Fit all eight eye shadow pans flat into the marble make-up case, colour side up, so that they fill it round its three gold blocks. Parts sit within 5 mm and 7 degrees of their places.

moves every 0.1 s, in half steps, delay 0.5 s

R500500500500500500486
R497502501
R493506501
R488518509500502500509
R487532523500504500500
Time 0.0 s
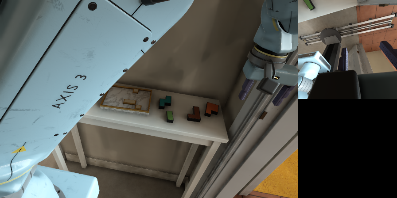C540 R563564337500600501599500485072e506486284

R487544536500506500500
R488548543500506500500
R491550545500506500500
R495552547500506500500
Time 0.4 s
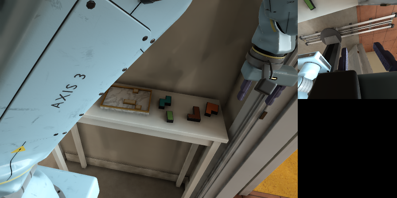C540 R562565337500600501599500485058e506486284

R499552552500506500500
R501550556500506500500
R506550556500506500500
R508550559501506498500
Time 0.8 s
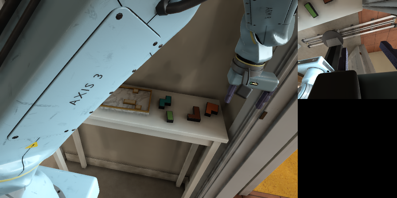C540 R559575345500600501598500480072e509488289

R514552562501506498500e529550548
R516552566500506500500e528558552
R520552568500506500500e525562557
R521550569498506499500e522566560
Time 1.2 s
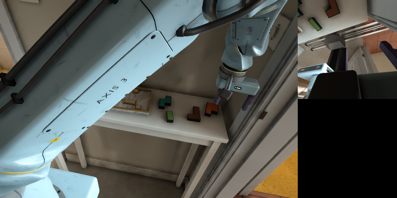C540 R559586357499600500597501476072e515495298

R525552571498506499500
R528552573501506498486
R524548564501506498500
R520544547
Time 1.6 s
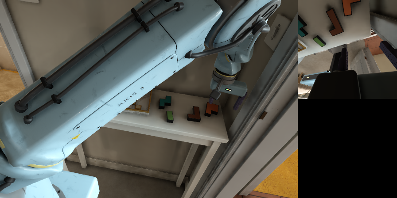C540 R562597370499600500596501471072e521506309

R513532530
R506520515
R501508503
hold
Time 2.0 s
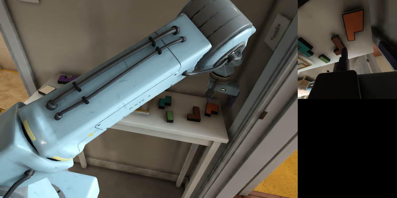C540 R567609386500600500594500467064e525522323

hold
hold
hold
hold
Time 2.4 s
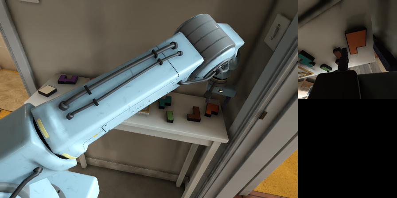C540 R570615391500600500594500466058e525532330

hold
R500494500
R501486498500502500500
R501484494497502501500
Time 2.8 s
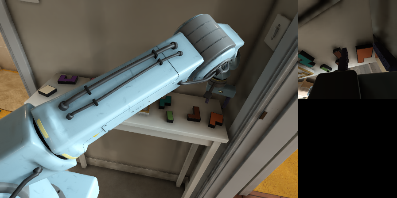C540 R569615391500600500594500466058e525533330

R503486486494502503500
R505494475487502507500
R506500464482502508500
R506510464483500506500
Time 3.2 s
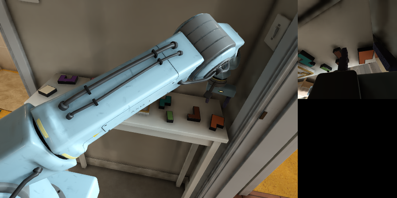C540 R570614391500600500594500466058e525532330

R504514472485500506500
R502514483
R501508494497500501500
hold
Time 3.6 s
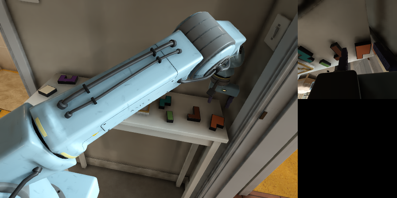C540 R570612387497600493593501464058e525532330

hold
hold
hold
hold
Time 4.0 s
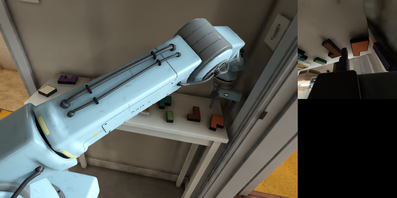C540 R571614382494599485593500464058e525535331

hold
R500494500
R496488500500502500500
R487486502500508500500
R477488504503516499500
R472494505506532497500
R471498502508548493500
R476500503508558493500e494466478
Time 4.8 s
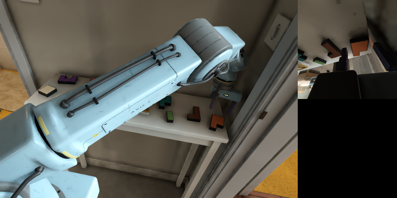C540 R571614382494599484593500464058e525535331

R484500500509560491500e497470480
R495500497509562491500
R502498496508564490500
R515500494506564489500
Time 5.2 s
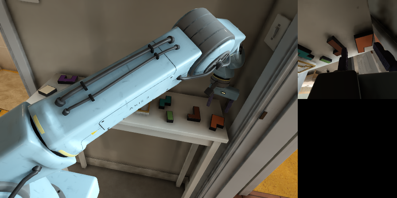C540 R567612383493599487588500452058e524529330

R524500493504562489500
R537500491502562488500
R545500488501562487500
R551502487501562487500
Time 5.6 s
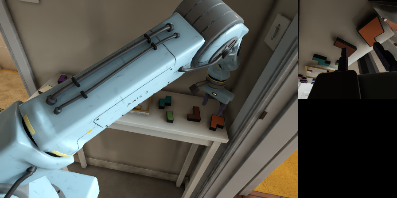C540 R563612383495600497558500419058e523522326

R556504485500560488500
R547508489499548490500
R534514492498536492500
R519512494498518495500
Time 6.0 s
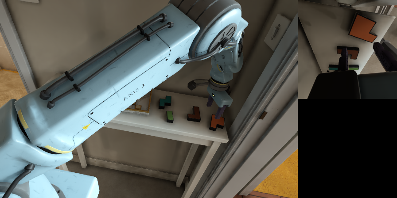C540 R568612381503600500514500401058e521520327

R508510498498506499500
R503504499500502500500
hold
hold
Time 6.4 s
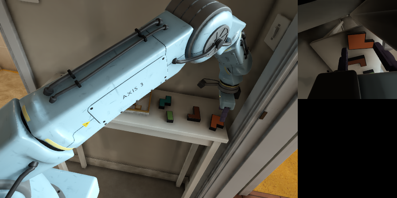C540 R579613378511599497471500404058e520524331

hold
hold
hold
R501506498
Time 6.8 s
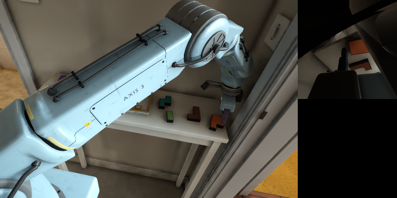C540 R582615378513599495463500407058e521527332

R501514498e510510494
R501522498e510514494
R501526498502498501500e507514499
R498524499e505512503
R500518500500500500500e504510502
R499512502
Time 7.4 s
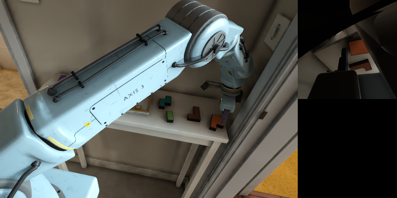C540 R582616378513599495463500407058e521527332

R499508502
hold
hold
R500500500500500500490
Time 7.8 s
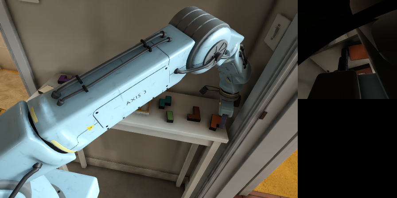C540 R582621377513599496464500407058e523529332

hold
hold
hold
hold
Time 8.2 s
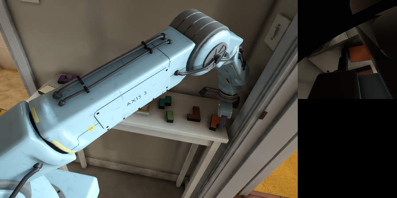C540 R582622378513599495463500407058e523531332

R500500500500500500496
hold
hold
R500492500
R500480500
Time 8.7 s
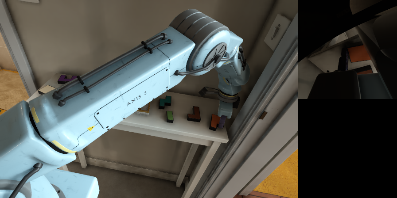C540 R582622377513599495463500407051e523531332

R498456499
R494438499499498502500
R475438504499488502500
R450452509500476500500
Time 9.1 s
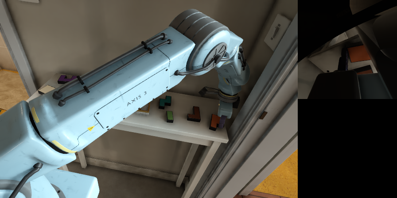C540 R582622377513599495463500407050e523531332

R418472512500464500500
R395488513500454500500
R382498515500448500500e458438489
R379500516500446500500e460446489
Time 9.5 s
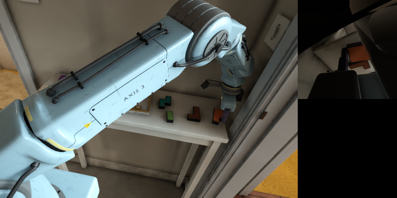C540 R581612377512599495465500406050e521525331

R379500516499446502500e459454496
R378500519499444502500e456460501
R378500518500446500500e458464502
R379500516500446500500e459468505
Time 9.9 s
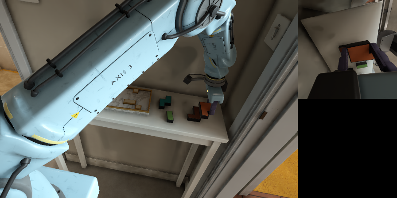C540 R562607380514599499494500400050e513511329

R379500516500446500500e459472507
R378500518500446500500e460478510
R378498518500446500500
R379500516499446502500
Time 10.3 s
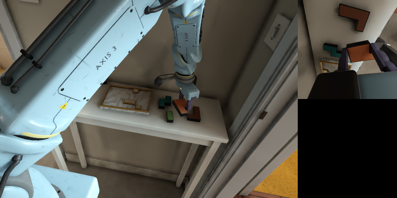C540 R536607384513599505535500406050e504501328

R377500517499446502500
R377502517500446500500
R379506516500446500500
R385512514500448500500
